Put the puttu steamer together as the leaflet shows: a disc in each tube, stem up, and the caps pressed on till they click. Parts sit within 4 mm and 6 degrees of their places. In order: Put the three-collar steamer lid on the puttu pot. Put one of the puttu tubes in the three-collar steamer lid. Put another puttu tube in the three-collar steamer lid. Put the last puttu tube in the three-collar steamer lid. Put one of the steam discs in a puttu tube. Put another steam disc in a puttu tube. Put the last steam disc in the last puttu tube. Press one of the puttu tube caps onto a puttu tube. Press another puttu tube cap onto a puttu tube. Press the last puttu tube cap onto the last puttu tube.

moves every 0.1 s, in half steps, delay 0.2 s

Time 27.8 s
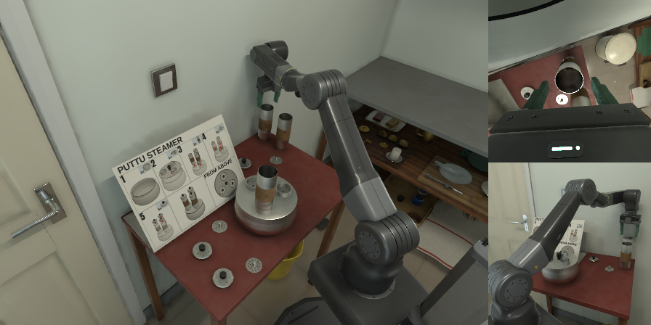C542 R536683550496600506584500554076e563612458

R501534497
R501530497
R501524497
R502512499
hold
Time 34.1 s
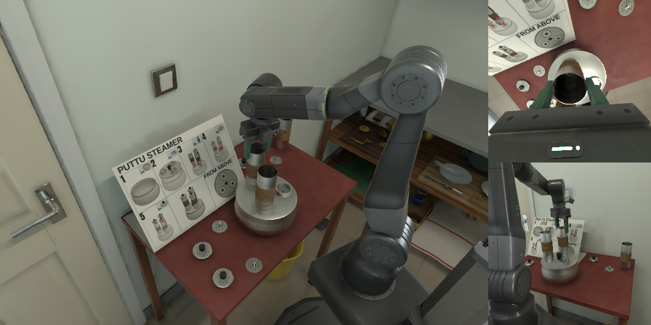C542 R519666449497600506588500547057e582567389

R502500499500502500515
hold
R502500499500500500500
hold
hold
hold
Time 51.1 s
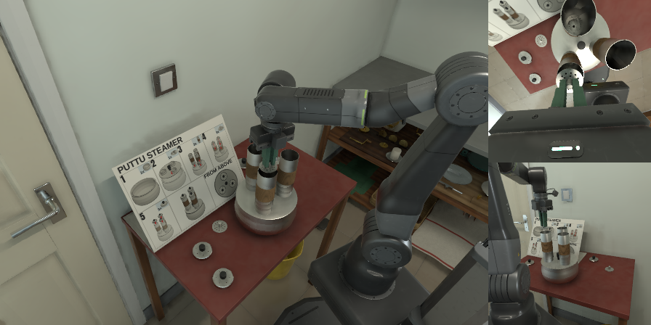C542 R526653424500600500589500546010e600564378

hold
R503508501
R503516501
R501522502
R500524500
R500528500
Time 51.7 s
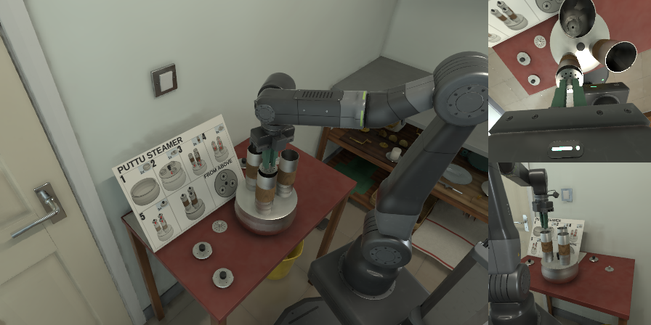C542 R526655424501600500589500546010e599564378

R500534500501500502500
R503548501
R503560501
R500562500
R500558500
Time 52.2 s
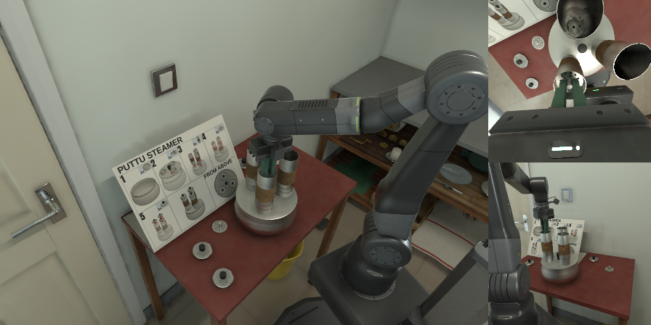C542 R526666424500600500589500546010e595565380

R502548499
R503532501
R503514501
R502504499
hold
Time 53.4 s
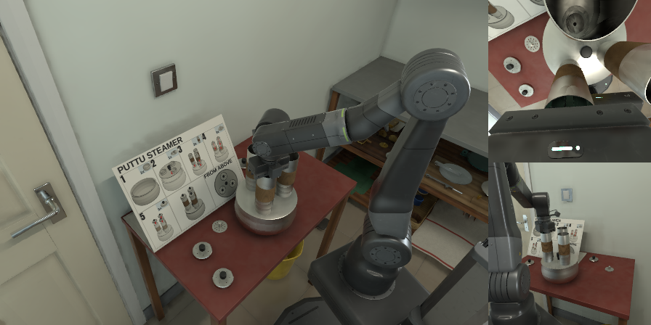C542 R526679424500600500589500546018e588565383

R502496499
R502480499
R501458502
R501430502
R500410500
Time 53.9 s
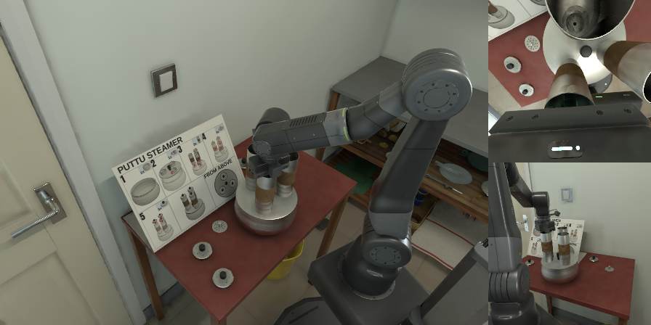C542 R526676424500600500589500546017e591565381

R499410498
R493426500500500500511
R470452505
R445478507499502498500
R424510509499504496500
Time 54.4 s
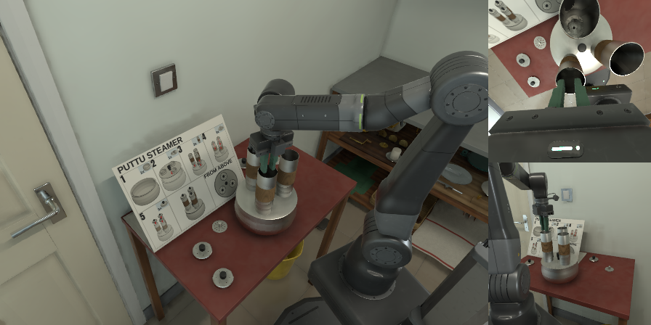C542 R525655424499600501589500546017e598564379

R415536508503504493500
R422564505503504493500
R440582503503506493500
R455594501504506495500
R466598499504506495500
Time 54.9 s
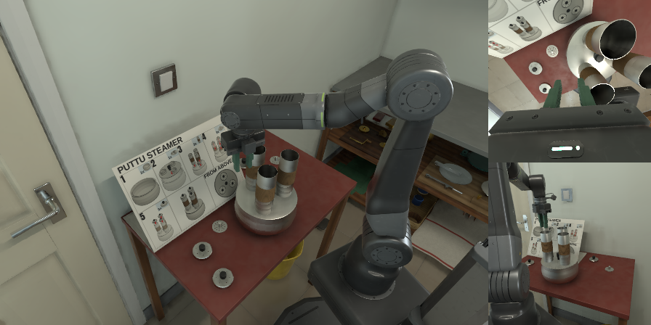C542 R505663425505600502590495543028e574568386

R472600497504504495500
R476602496502504496500
R481604496502504496500
R482604498502504496500
R481602496
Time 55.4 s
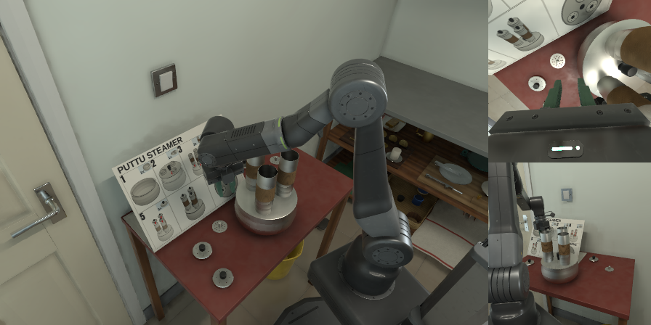C542 R495691425511599504592488538028e552577390

R485596495502502499500
R493574497
R497552499
R500526500
R502506499
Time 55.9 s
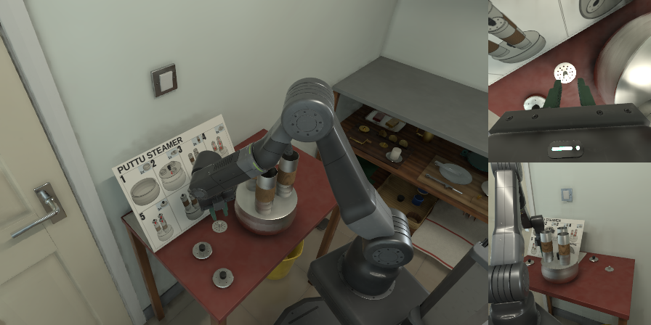C542 R491716424514599505592485536028e536588393

hold
hold
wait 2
R504498499
hold
hold
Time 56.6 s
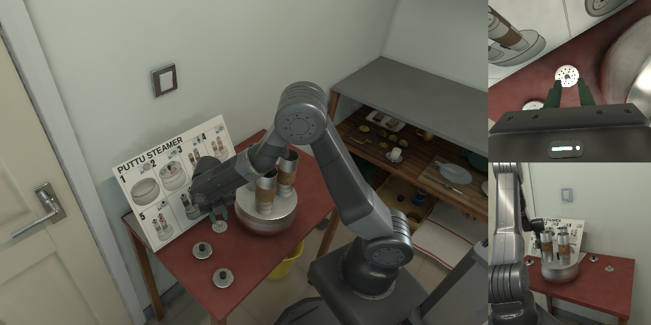C542 R491718424513599505592486536028e535589393

hold
R502510499
R502524499
R502530499
R502528499
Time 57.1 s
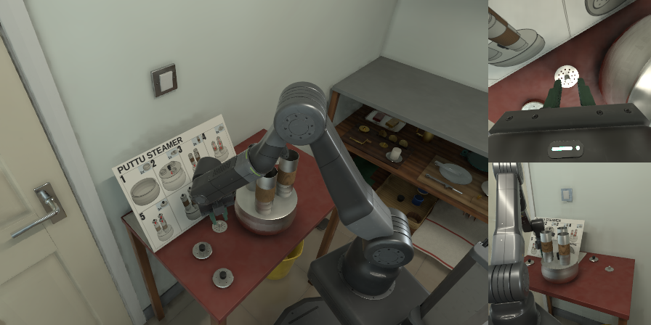C542 R491720424513599505592486536028e534590393

R502516499
R502504499
hold
R503498501
R503498501501500502472
hold
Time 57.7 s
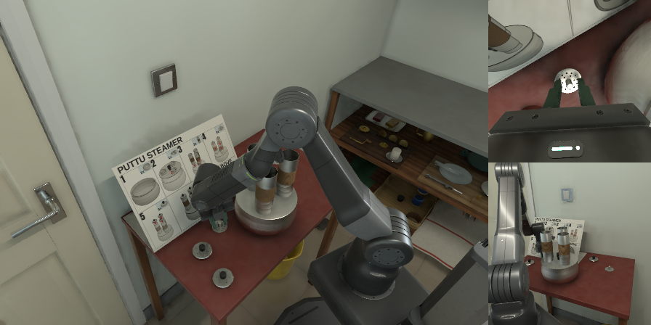C542 R491724424513599505592486536028e531592393

hold
hold
hold
hold
R503500501
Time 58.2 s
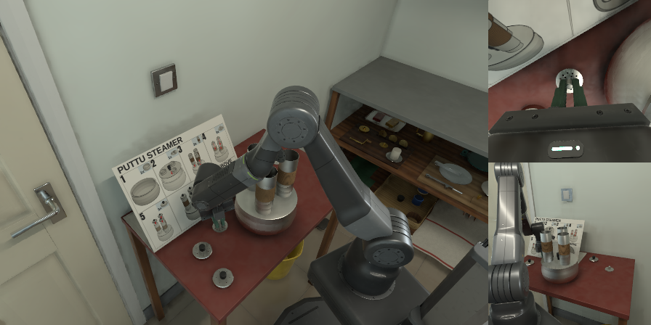C542 R491724424512599506592487536011e532592393

R506482501499500498500
R507458503
R509426503
R513404506499498503500
R517392508
R519390511498498504500
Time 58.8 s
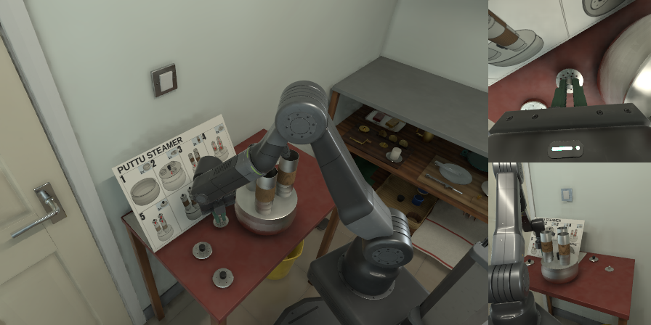C542 R492713425513599505592486537011e542584392

R519392511498496504500
R522392512498496504500
R524392515498496504500
R527394516497496507500
R530396521497496507500
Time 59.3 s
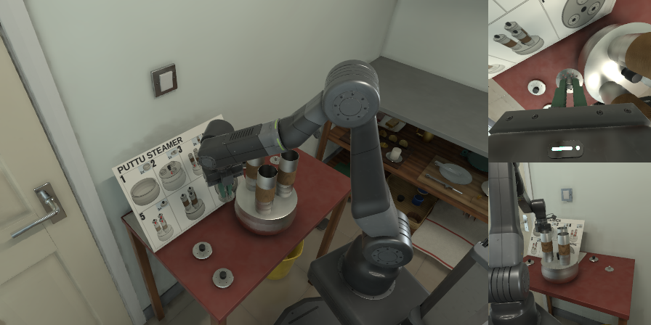C542 R497683428508600504591491540011e562573389

R535398527498494504500
R543408536496494505500
R552422547497496507500
R561446560499496506500
R564472565499496503500
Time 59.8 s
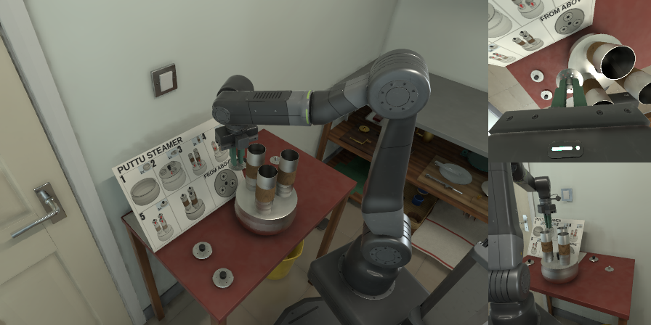C542 R506656435502600501590498544011e580567387

R551496553
R531512532500500500500
R514512515
hold
hold
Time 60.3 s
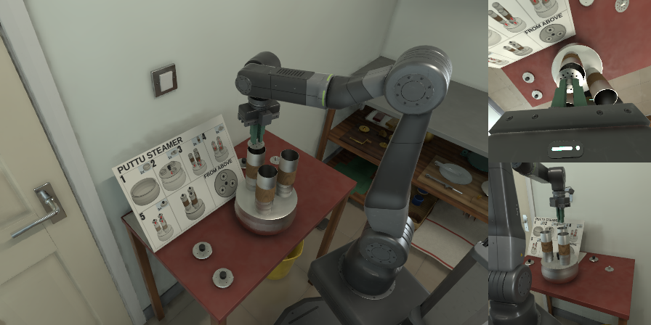C542 R519653449500600500589500546011e584566389

hold
hold
R502508499
R502518499
R502522499
R502522499
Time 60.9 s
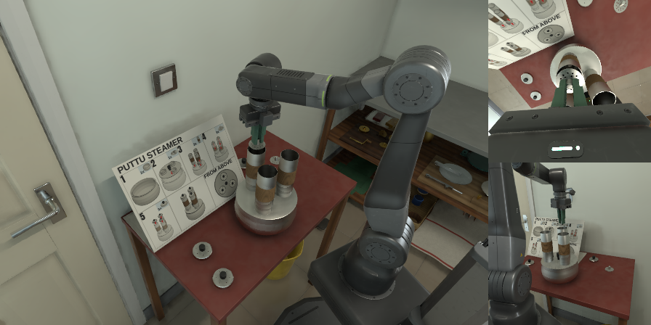C542 R519654449500600500589500546011e584567389

R502528499
R502536499
R502548499
R502558499
R502562499
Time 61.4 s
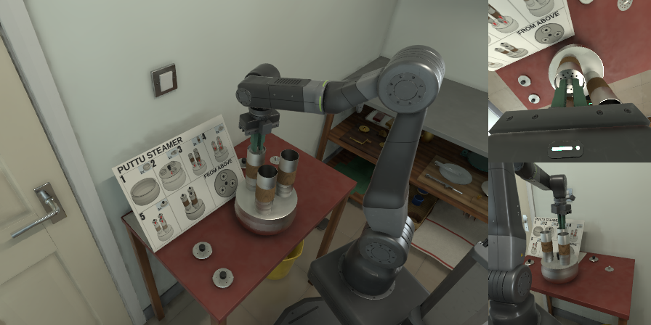C542 R519663449500600500589500546011e581567391

R502558499
R503546501
R503532501
R502514499
hold
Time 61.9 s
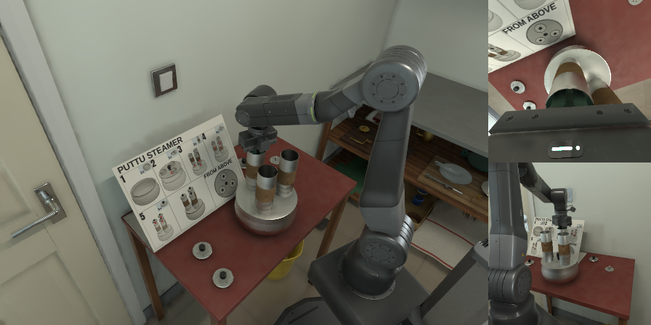C542 R519678449500600500589500546011e575569394

R502498499
hold
R502500499500500500510
R502500499500500500506
hold
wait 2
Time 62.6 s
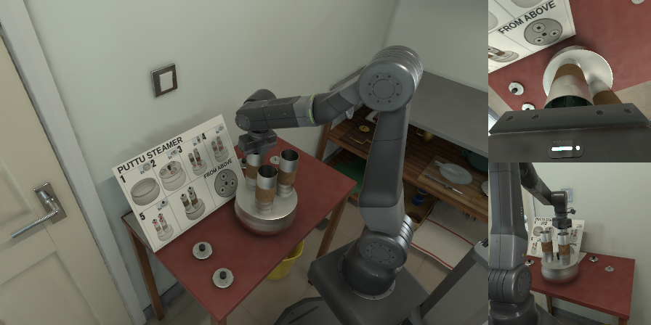C542 R519679449500600500589500546011e575569395

hold
R502494499
R502478499
R503456501
R503426501
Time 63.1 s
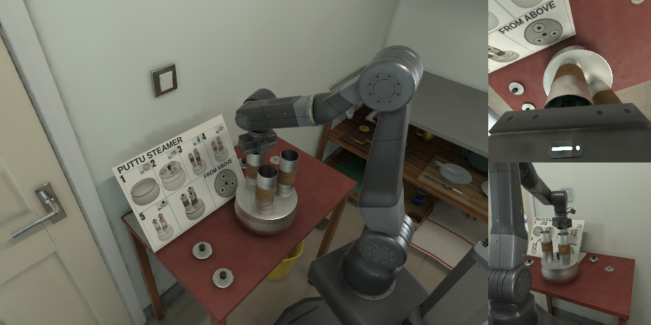C542 R519677449500600500589500546017e576569394

R502406499
R501410502
R504430509500500500511
R513458534
R522484560
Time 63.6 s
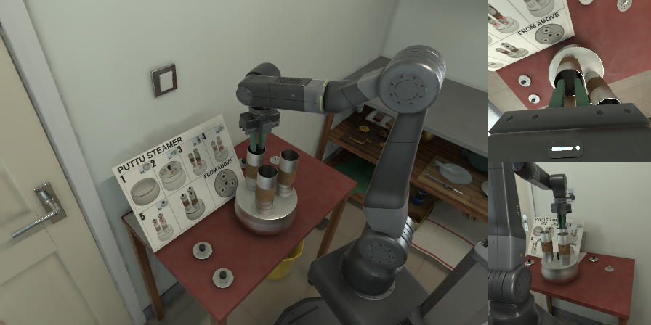C542 R519656449500600500589500546017e583567389

R528514580
R535536590
R536552588
R537564581
R535572575
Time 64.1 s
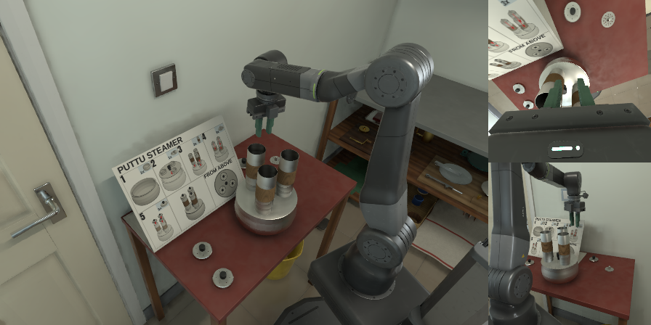C542 R527661470500600500589501546028e578570400

R534578571
R534582566
R533584562
R532584560
R532586560
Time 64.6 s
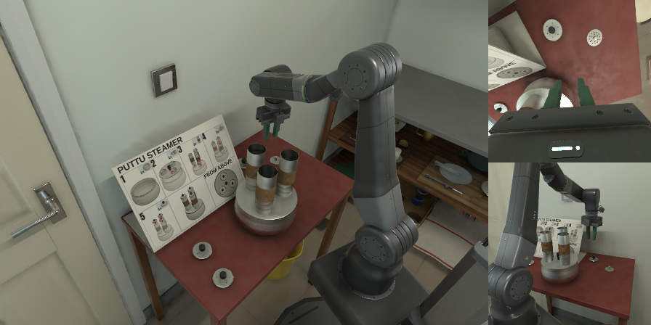C542 R536682490500600500589501546028e571577418

R532586560
R533586557
R531588554
R526586547
R516570532
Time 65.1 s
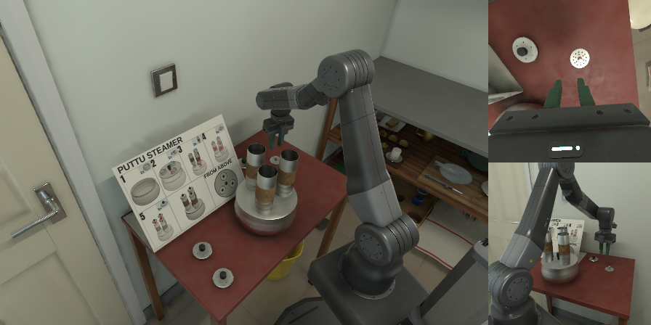C542 R544707506500600500589500546028e566590437

R510550515
R505524504
hold
hold
hold
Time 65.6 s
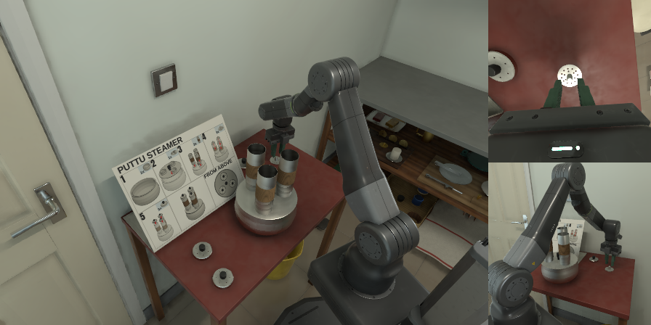C542 R547718511500600500589500546028e565597445

hold
R499498498
hold
R499498498
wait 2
R502512499
R502524499
R502528499
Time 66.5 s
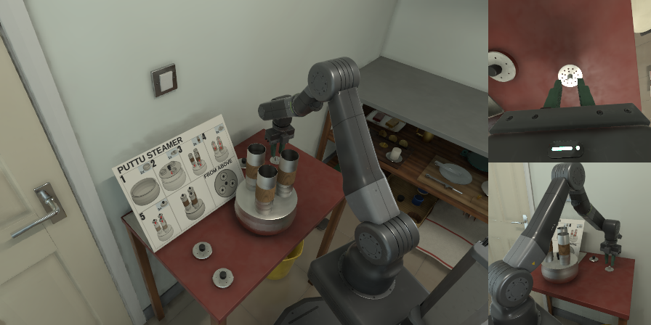C542 R546719511500600500589500546028e564597445

R502524499
R502514499
R501504497
hold
hold
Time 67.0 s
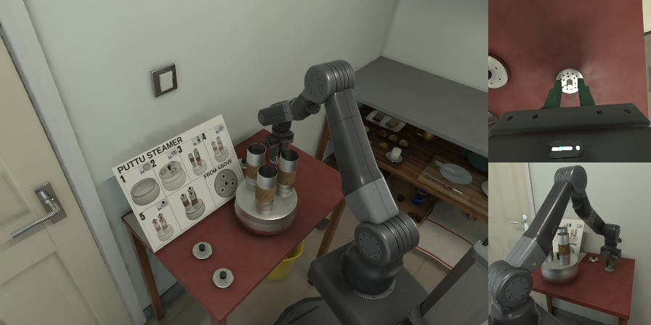C542 R546725511500600500589500546028e563600448

R500498500500500500472
hold
hold
hold
hold
hold
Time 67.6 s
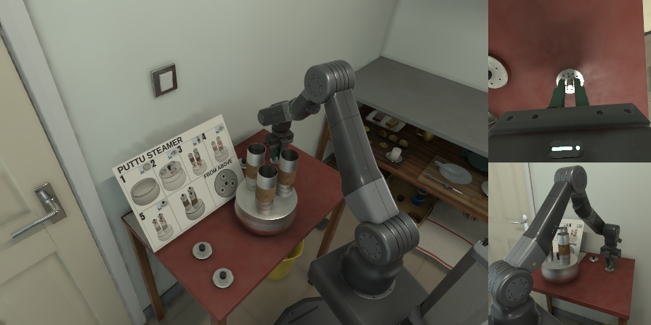C542 R546724511500600500589500546011e563600448

R501496497
R500478493
R500456486
R501430468
R499412455
R497402445
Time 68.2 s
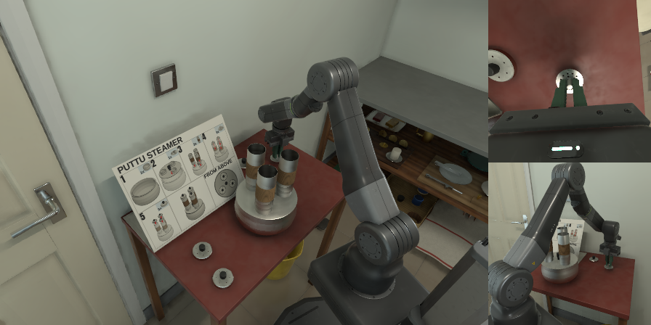C542 R546716508500600500589500546011e565594442

R499404441
R498404439
R497406437
R498406435
R498406435
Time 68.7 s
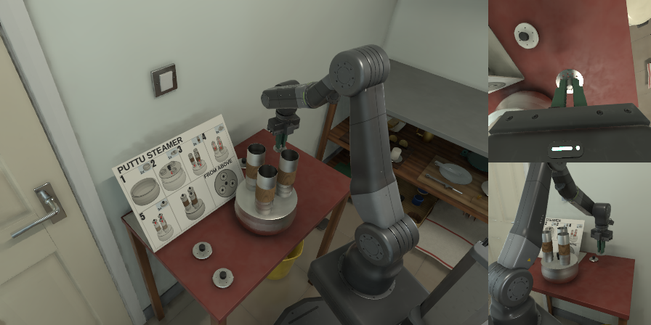C542 R546690492500600501589500546011e573578421

R499408433
R498410432
R497414426
R498418420
R499426415
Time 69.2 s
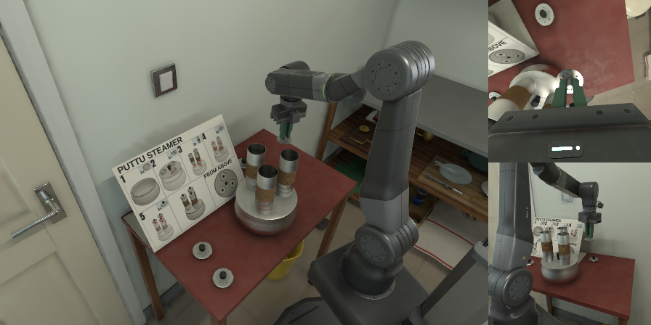C542 R545666474500600501589500546011e584568399

R497438408
R497456401
R497474401
R498494425
R500510452
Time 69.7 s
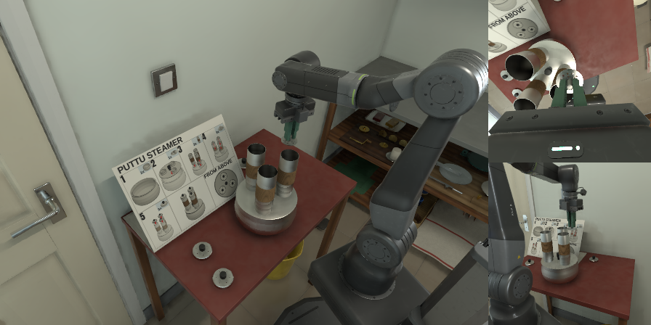C542 R544651449500600501589500546011e600564379

R499510479
R498504494
hold
hold
hold
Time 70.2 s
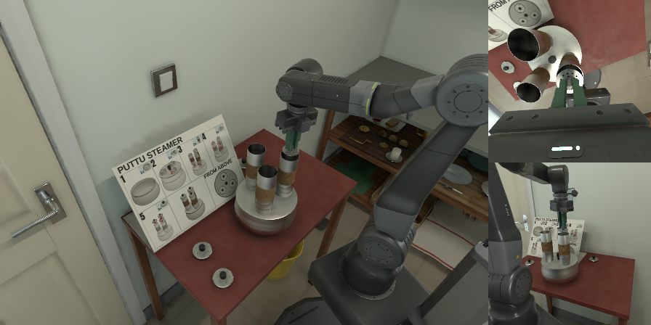C542 R544653442500600500589500546011e603564377

hold
R501500502
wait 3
R500508500
R500518500
R500522500
R502524499
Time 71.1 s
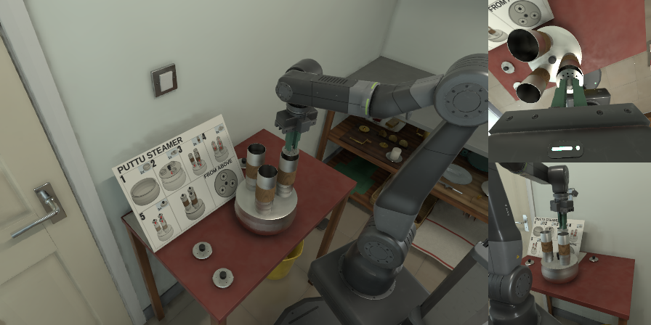C542 R544654442500600500589500546011e602564377

R502528499
R500534500
R500548500
R500560500
R502562499
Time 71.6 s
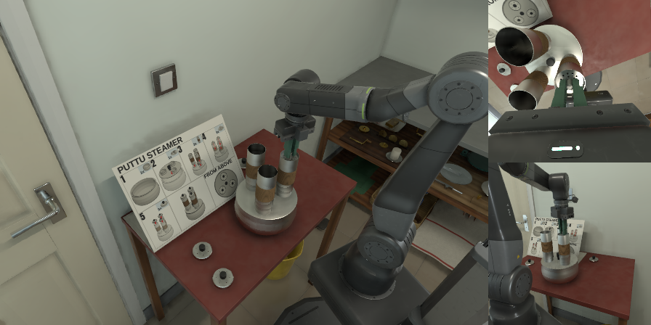C542 R544662442500600500589500546011e599564380

R502558499
R502546499500500500500
R502532499
R502516499
hold
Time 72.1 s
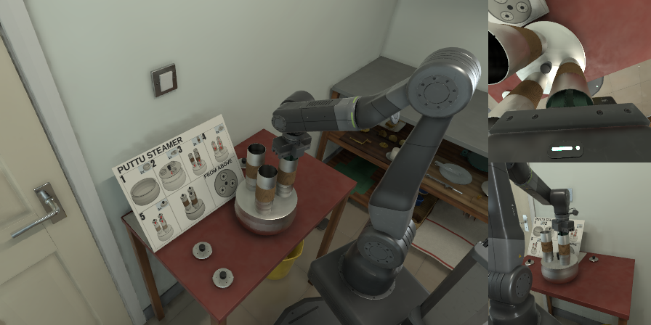C542 R544678442500600500589500546011e592565385

hold
hold
R501498502500500500510
R501498502500500500506
hold
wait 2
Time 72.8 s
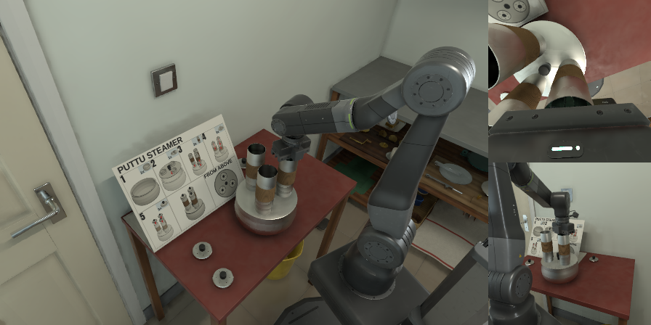C542 R544679443500600500589500546012e592565385

hold
R502490499
R502470499
R500444500
R500416500
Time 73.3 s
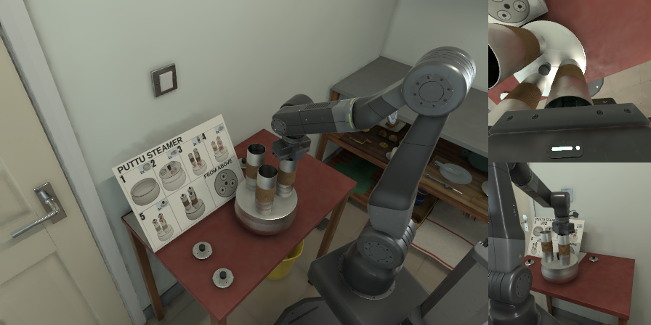C542 R544677442500600500589500546017e593565384

R500408500
R500420500
R494446513500500500519
R484478534
R472508556
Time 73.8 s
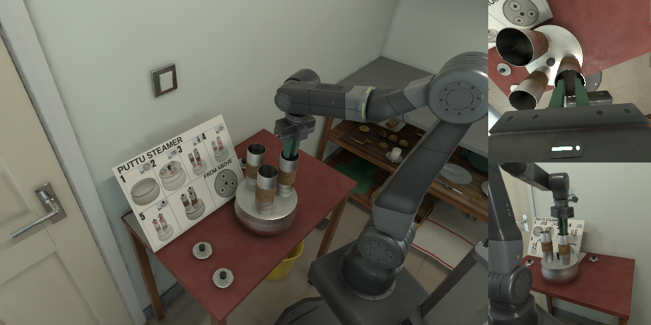C542 R544657443500600500589500546017e601564378

R462534573498500501500
R458552578498500504500
R458562578497500507500
R461566576497500507500
R463570572499500506500
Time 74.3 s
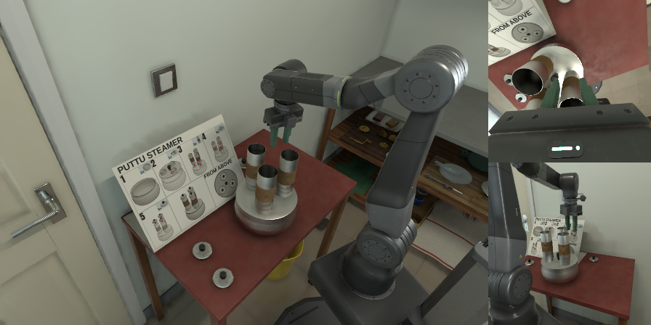C542 R535663460498600498589502546036e584567395

R464574569499500506500
R463574567499500506500
R463574567500500507500
R465576566498500508500
R466576565497500507500
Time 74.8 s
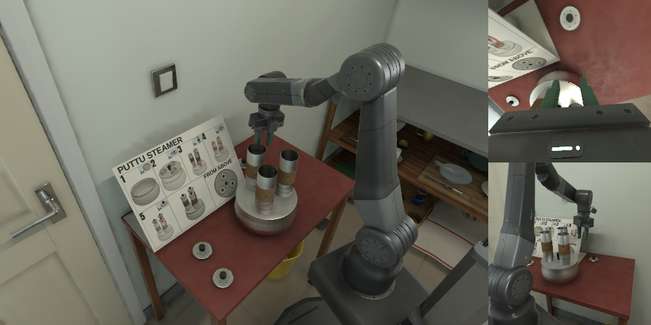C542 R524683479493600495588508546036e567578416

R466576565499500506500
R468578561501500504500
R469580559501500504500
R476572547
R487556528
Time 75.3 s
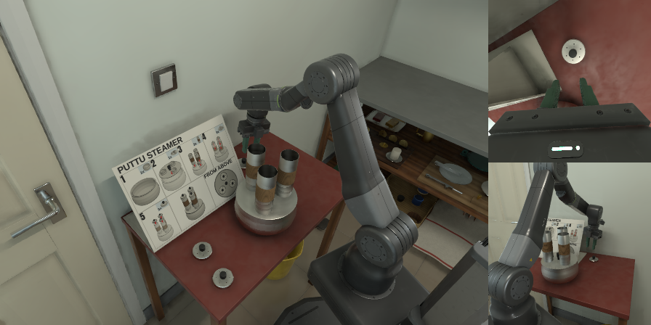C542 R515704497489599493588513546036e555594435

R495534510
hold
R502500499
hold
hold
